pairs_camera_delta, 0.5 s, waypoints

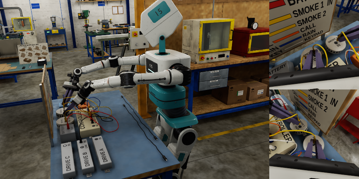R -503 104 1649, -27 90 -35, -90 -11 41, 12. L -452 151 1509, -68 67 30, 8 -34 94, 12. Base. Camera 720, -4 -94 -34

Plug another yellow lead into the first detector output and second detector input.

R: position x=+1 y=+9 z=+3 rotation rx=+0.1 ry=-0.1 rz=-0.1 grip=-12 | L: position x=+2 y=+9 z=+4 rotation rx=-0.1 ry=+0.0 rz=+0.0 grip=-12 | base forward=+0 left=+0 turn_left=+0.0
